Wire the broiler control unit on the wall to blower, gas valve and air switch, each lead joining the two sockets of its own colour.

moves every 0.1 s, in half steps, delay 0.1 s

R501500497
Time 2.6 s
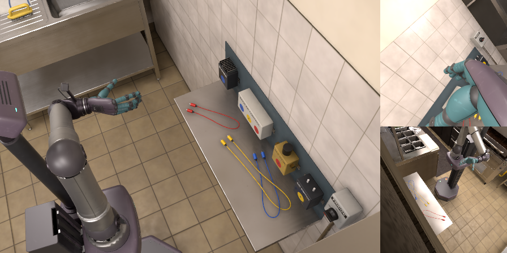C557 R423746452564512576577494437096t515488623i521606624m504606625r487607622l472604602e402704361

B501503500
B505512500
B509524500
B514536500
B517546500
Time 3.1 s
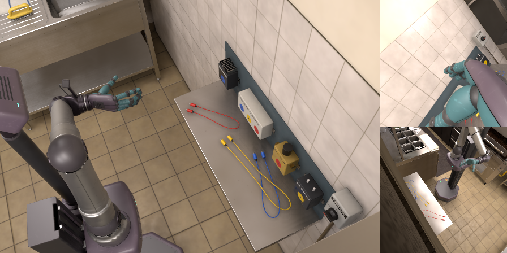C557 R423746461563512576577494437096t515488623i521606624m504606625r487607622l472604602e403704370

B520554500
B522558500
B523559500
B522558500
B521555500
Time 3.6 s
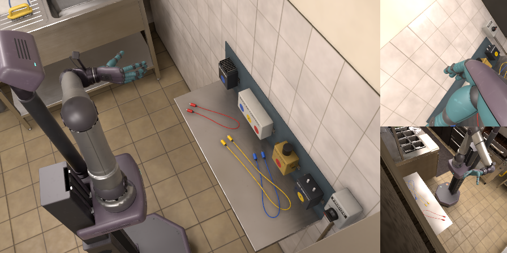C557 R426747491564513576577494437096t515488623i521606624m504606625r487607622l472604602e405704396

B518549500
B515540500
B511529500
B507517500
hold
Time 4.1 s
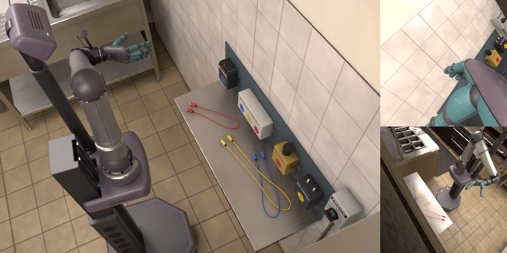C557 R428747514564513576577494437096t515488623i521606624m504606625r487607622l472604602e408704422

hold
hold
hold
hold
hold
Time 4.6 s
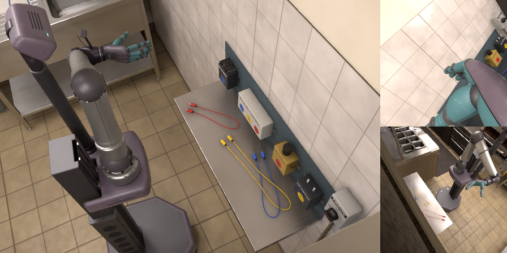C557 R428747514564513576577494437096t515488623i521606624m504606625r487607622l472604602e408704422

hold
hold
hold
Ri499500500m500490500r500497501
Ri497500500m500466493r500476499l501488505
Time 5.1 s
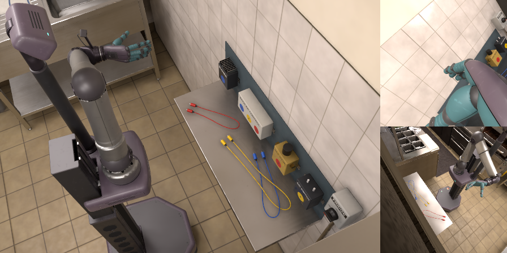C557 R428747514564513576577494437096t515488623i521606624m504604625r487606622l472604602e408704422

Ri495500500m501445471r501442481l504457504
Ri495500500m502452457r502441455l507438480
Rm501474462r502464451l505451456
Rr502490469l503479458
Rm501498493l500499477
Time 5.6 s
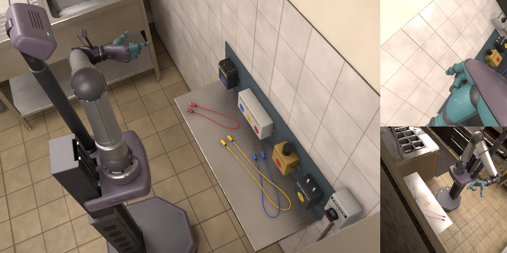C557 R428747514564513576577494437072t515488623i515605624m506544581r489540575l478538574e408704423

Rm501500495l501500495
Rr500501495l501501496
hold
Rr500500498l500500498
Rr500500499l500500499
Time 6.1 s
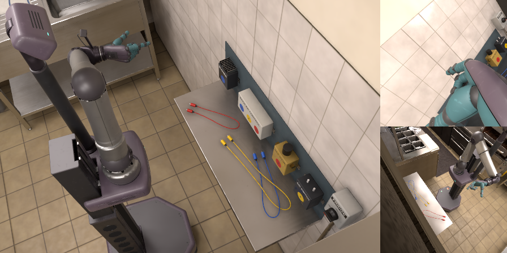C557 R428747514564513576577494437072t515488623i515605624m507544574r490540566l479539559e408704423

Rl499500500
Rl500501500
hold
Rl501500500
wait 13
R512510489493502505500t500506502i500488502
R526524482486504507500t500512502i500483502
R548546467476506514500t500511501i500485501
R563562457470506516500t500511500i500489500
R576574448465506519500t500509500i500489500
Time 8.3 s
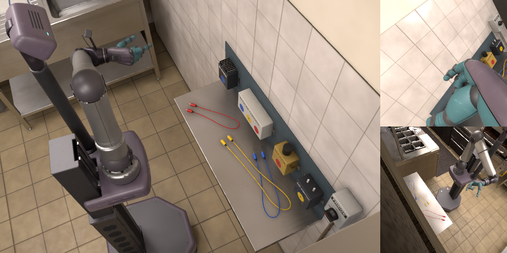C557 R434753510564524573576492436050t515501625i515587626m507544574r490540566l479539559e408703419

R582582443464506522500t500510500i500489500
R586586441465506524500t500510500i500489500
R586586441465506524500t500509500i500490500
R587586443465506524500t500509500i500494500
R587586443465504527500t500509500i500496500
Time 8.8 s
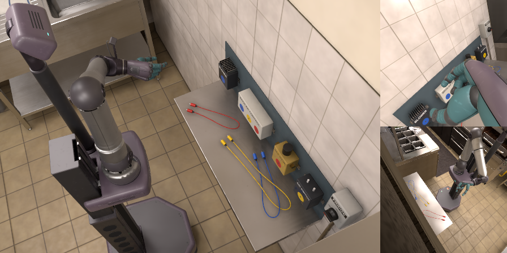C557 R449769500562548562575487435029t515514625i515572626m507544574r490540566l479539559e409703413

R588588442466502528500t500506500
R590588440469500529500t500510498i501487497m500500499r500500499l500500499
R589588439470498530500t500504500i500499500m499500500r499500500l500500501
R588586442470496530500t500502500
R588588442473494531500l500500501
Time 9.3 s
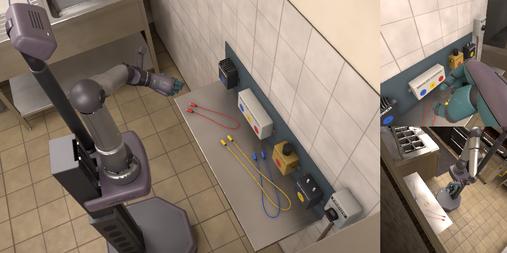C557 R469790487549574547578488438015t515525624i515566625m506544574r490540566l479539560e409703411

R590588440477492533500
R591588438479486534500r501500500
R591588438484482533500
R591588438492476530500
R589588439498472526500
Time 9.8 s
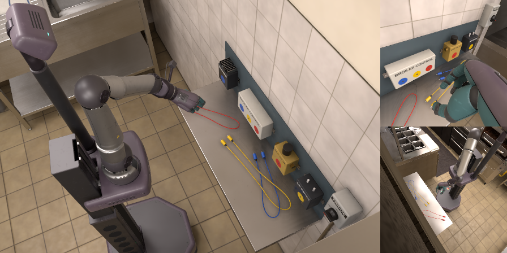C557 R486809476526588539585498447016t515524625i515568626m506544574r490540566l479539560e413703416

R576576445504472519500
R560562454505474514500
R549552462506478508500
R542546466506480505500
R539544468506482505500
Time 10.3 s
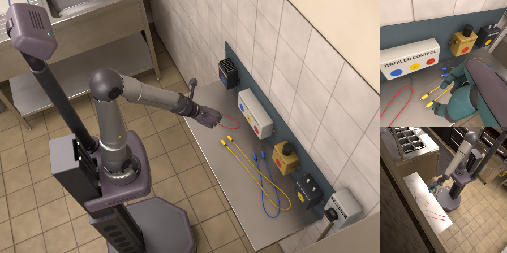C557 R499821468511589544592508462017t515524625i515568626m506544574r490540566l479539560e421705422

R535542469506484505500
R533540470505484504500
R534536472507486503500
R535534473507484503500e585524439
R540540470508482502500e594534421
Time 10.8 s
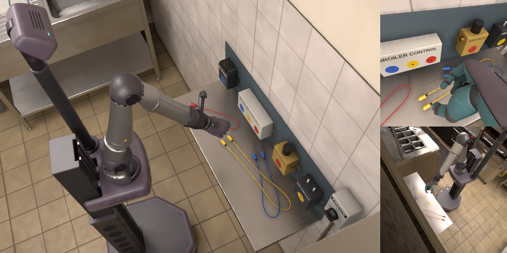C557 R506830463502588548595512473017t515524625i515568626m506544574r490540566l479539560e435708419

R545546467510480500500
R550552463512478499500
R558560458514474500500
R570572450518470498500
R580584443519466496500
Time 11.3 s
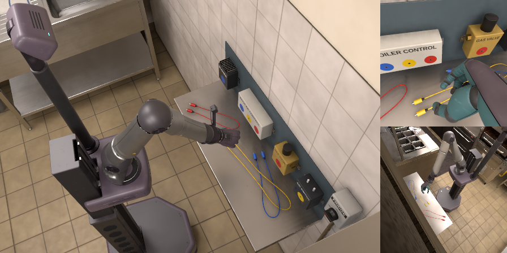C557 R517842456492584554598515491017t515524625i515568626m506544574r490540566l479539560e461722393

R583592438520464494500
R582594439520464491500
R577592442521464488500
R567586449521464488500
R555578457520466486500
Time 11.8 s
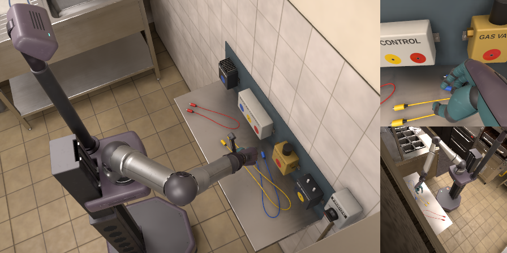C557 R532860445481576562598509519017t515524625i515568626m506544574r490540566l479539560e471766353

R544566465518468488500
R531552474515472490500
R519536482512480492500
hold
hold
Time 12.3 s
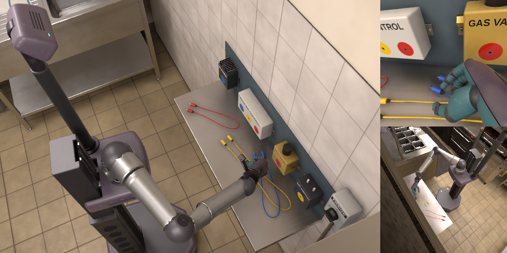C557 R539870440474571566593501536017t515524625i515568626m506544574r490540566l479539560e465799343

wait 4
R497498502
hold
hold
R496498501
hold
hold
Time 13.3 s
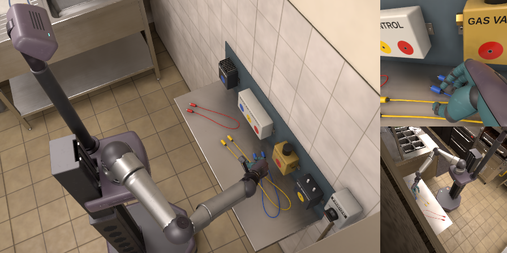C557 R539870440474571566593500537017t515524625i515568626m506544574r490540566l479539560e465800343

hold
R499500503
R506506515
R514514531
R519522542
R523526545500502500500
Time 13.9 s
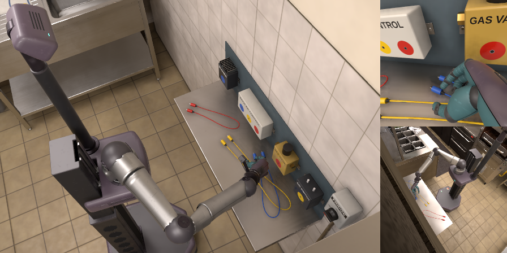C557 R540872443474571566593500537017t515524625i515568626m506544574r490540566l479539560e468801345

R518532541
R514538534
R508542522
R502542513500502500500
R499536506
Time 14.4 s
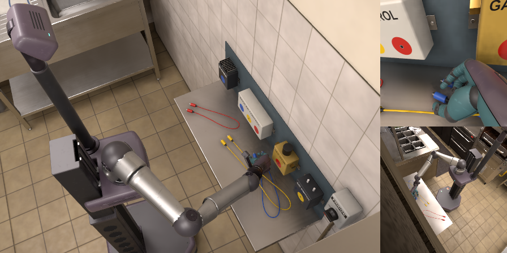C557 R544879450474570566593500536017t515524625i515568626m506544574r490540566l479539560e472807351

R497528502
hold
hold
hold
Rt499500500
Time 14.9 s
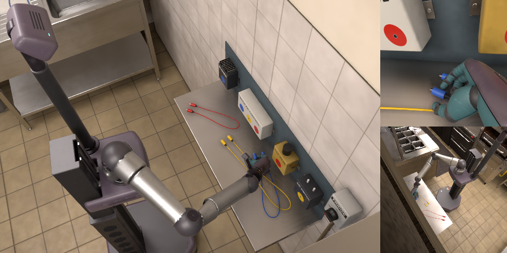C557 R544883450475570566594501535017t516524625i515568626m506544574r490540566l479539560e472810352

R498500501
hold
Rt499505500i500494500
hold
Rt499506500i500494500
Rt499505500i500493500
Rt499505500i500494500
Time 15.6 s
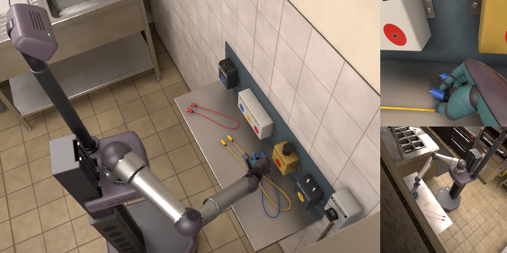C557 R544884450475570566594501535008t516530625i516562626m506544574r490540566l479539560e472810352

Rt499505500i500493500
Rt500506498i501493498l500500499
Rt501515495i503484494m501500497r500500497l500500498
Rt502523491i505477489l501500497
Rt501516495i503485494m500500497r500500497
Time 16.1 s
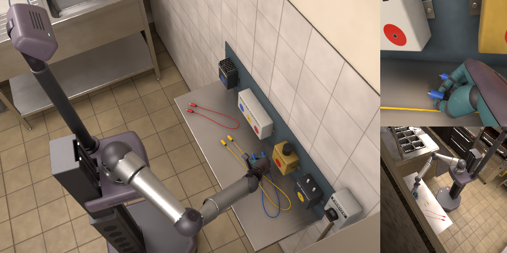C557 R544884450475570566594501535004t516532625i516557626m506544573r490540565l479539559e472810352

R498494501500504500500t500512496i502489496m500500497r500500497l501501497
R497484499500510500500m500500497
R496470501500520500500t501512496m500500497r499500497l500500498
R494456499500528500500m500500497r499500497l500500498
R492444503501532502500
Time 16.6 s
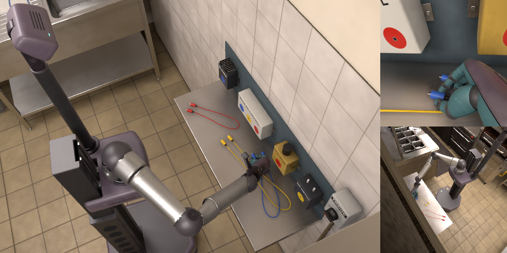C557 R544881450479570568596501529004t515532624i516557626m506544568r490540561l479540555e472804351

R488432508501534502500m500500497r500501497l500501498
R478428528501536504500
R466432553499536503500t503512497m500500497l500501498
R451444580499536503500
R440458600499536503500m500501498r500501499
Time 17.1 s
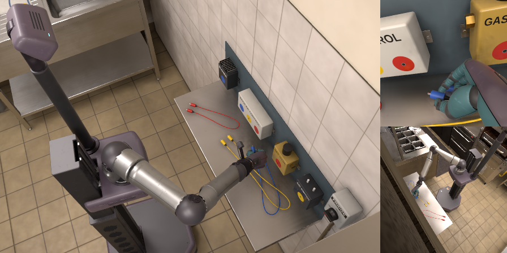C557 R541868455494570571600502505004t515532624i516557626m506544564r490541557l478541552e479775360

R433470611501538502500t502514496i502488495
R430480616499538503500r500501499
R428484618499538503500t502516495i502485494r500501499
R427486620499536503500t503519493i503482493
R427486620499536503500t503521492i503480492
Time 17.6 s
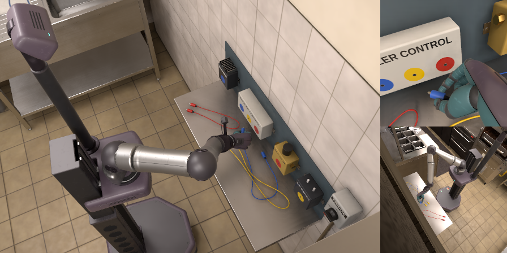C557 R528863478512569571598505480004t515532624i516557625m506545563r490542556l478541551e488760392

R427486620499536503500t503518494i503482493r499501500e516506654
R427486620499538503500t503520493i504479491e509520651
R426486621499538503500t503522492i504477490e503530646
R426486621499538503500t503515495i503484494l500501499
R426486621499536503500t503512496i501487495r500500499
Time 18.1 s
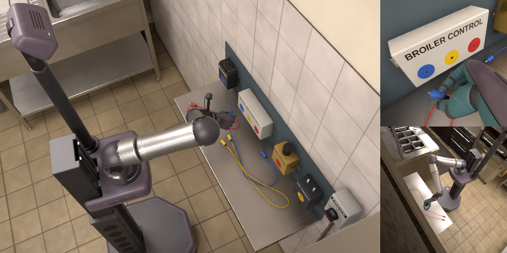C557 R515860503528570566589506455003t515533624i519558626m506545563r490543556l478541551e490763422

R427486620499536503500t503510497
R427486620499536503500i500488496
R431484618499536503500
R435486610501536502500t503512497e450552624
R445488601502536503500e445550613
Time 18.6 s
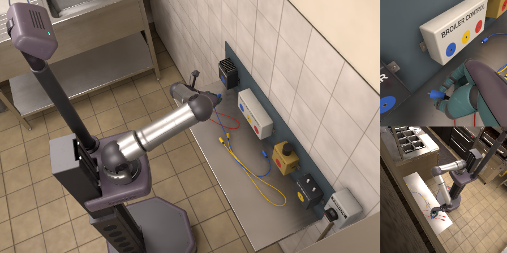C557 R501857527543571557575507434004t516533624i516558626m506545563r490543555l478542550e482771450

R457490590502538503500e442554603
R477492576502538503500
R498496560499536503500
R515498543501534502500
R523500526501530502500
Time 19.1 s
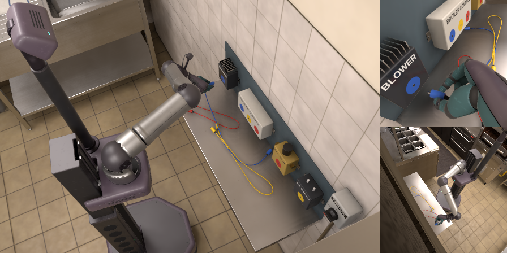C557 R496856543554571544556509417004t516533624i516558626m506545563r490543555l478542550e472781468

R519500514501522502500
hold
hold
hold
hold
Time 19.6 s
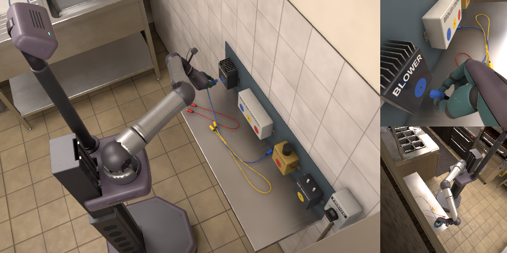C557 R499856546558572538545510411004t516533624i516558626m506545563r490543555l478542550e469784471

hold
hold
R499496496
R501496494
hold
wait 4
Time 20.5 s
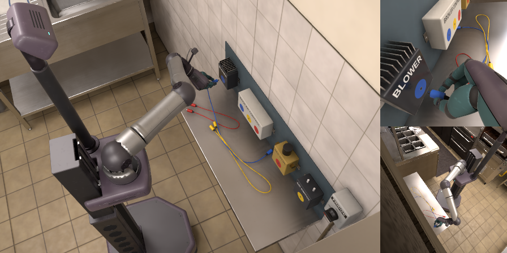C557 R500856546558572538545510411004t516533624i516558626m506545563r490543555l478542550e469783471

R505500497501500497500
R512500499502502496500
R517502500
R517502500502500496500
R517502500
R516500501501500497500
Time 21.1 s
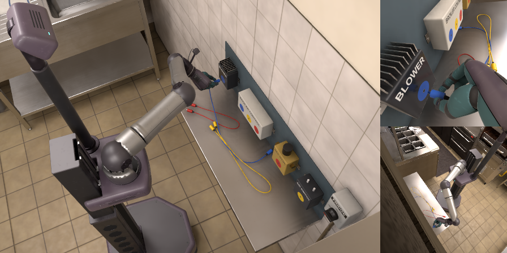C557 R503857546560570538545510411004t516533624i516558626m506545563r490543555l478542550e469784471

R515498504t501511497
R512496504
hold
hold
R502498499t502512496i502486495
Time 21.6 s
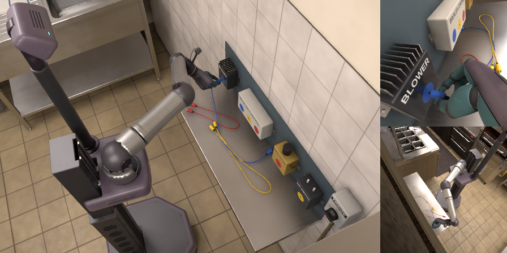C557 R505857547561570538545509411004t515533624i516558626m506545563r490543555l478542550e469785471

Rt503515495i503484494
Rt503518494i503481492
Rt503520493i504479491
R502498499t504523491i505476489
R504498502500502500500t504524490i505475488
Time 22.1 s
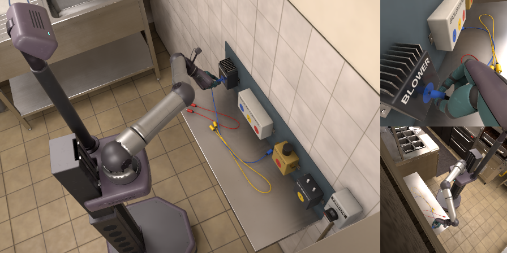C557 R505857547561570538545509411003t515533624i516558626m506545563r490543555l478542550e469785472

R506498505
R506498505500504500500
R506498505
hold
R505498504
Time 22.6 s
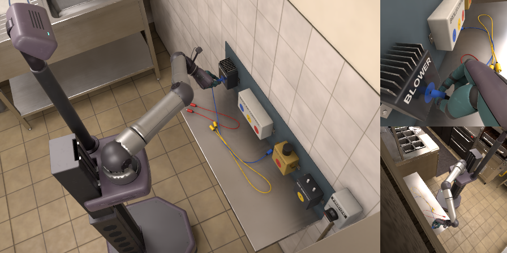C557 R505857548561570536543509410003t515534624i516558626m507545563r490543555l478542550e467786473

hold
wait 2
R504498499t502512496i502486495
Rt500499500i500499500
Rt500498500i500502500
R503498498t500496500i499504500
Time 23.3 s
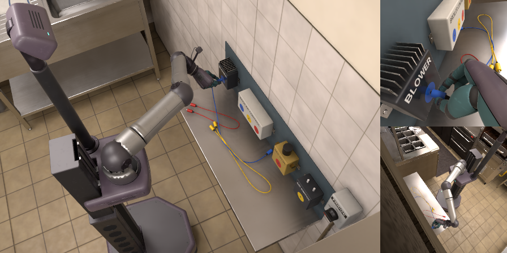C557 R506857548561570536543509410005t515533624i515560626m507545563r490543555l478542550e467786473

R498498497t501496500i500504499
R491498494
R482496491500504500500t500499500i500503500m500498503r500499504l501498503
R477498487500508500500m500498505l500499503
R474500487501510502500i500501500m500499507r500498507l500499504
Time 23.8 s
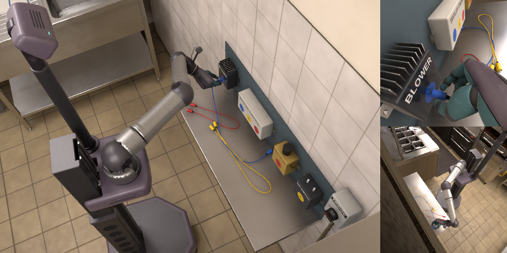C557 R505857548562570536542509410011t516529624i515565625m507544564r490542557l478541552e467786473

R475504488501512502500t500500501m500500504r500499504l500499502
Ri500499500m500500502l501498504
Rm500500502r500500502
Rl501499503
Rm500500502r500500502
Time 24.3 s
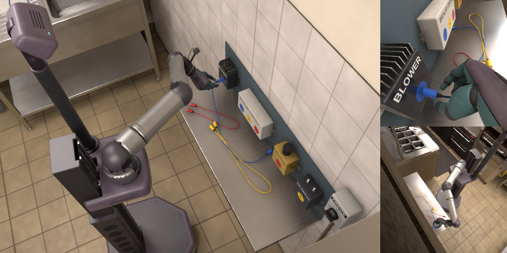C557 R501858546563570533537510407010t515529625i515565626m507543571r490541564l479539558e466787474

Rm500500502r500500502l500500502
Rm500500502
R499498498t499505500i500494500m500501503
hold
R500498500t500505500i501494500
Rt500505500i501494500
Rt500505500i500494500
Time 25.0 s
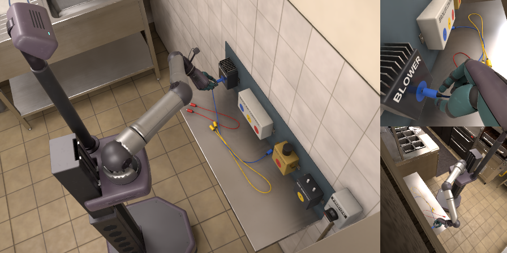C557 R501858546563570532537510407003t515534625i516560626m507544574r490541566l478539559e466787474

Rt500505500i500494500
Rt501502499i501496499
Rt501506498i501492497m500500498r500500499l501500499
R502496499t501510496i502489495m500500497r500500497l501500497
R506496501t501514496i502487495m500500497
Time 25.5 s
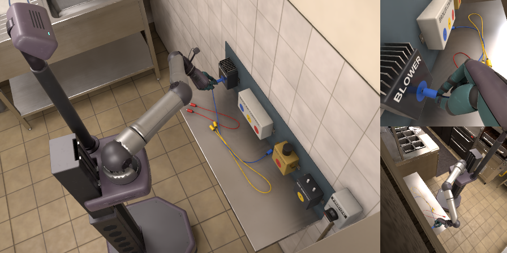C557 R501858546563570532536510407000t515536625i516554626m507544573r490541565l479539559e466787474

R508494504t501515496i502486495m500500497r500500497l501500497
R513492508t502515495i503484494m500500497r500500497l501501497
R518492509t502516495i503482494m500500497
R522492511i503481493m500500497r500500497l500500498
R524494510m500500497l500500498
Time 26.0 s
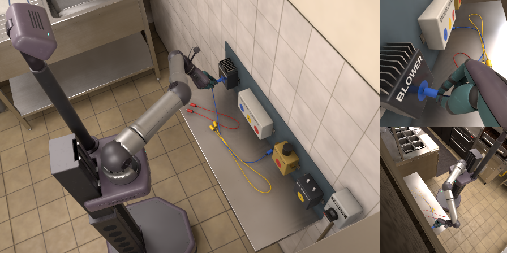C557 R502857547563571532536510407000t514539624i516556627m507544569r490541561l479540554e465787475

Rt503516495i504480493m500500497r500501497
hold
Rm500500497r500501498l500501499
hold
hold
